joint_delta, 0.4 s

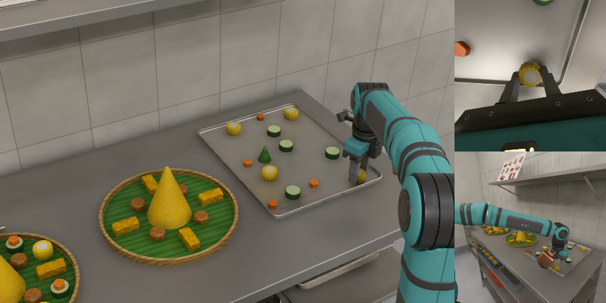R joints 22 5 102 0 73 133, 648 -240 24, 0 0 -100, 42 -91 0, 39. Base. Camera -423 566 1023, 75 -31 -58, -37 -93 2

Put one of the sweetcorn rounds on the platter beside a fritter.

R499495485500520501498 B500500500
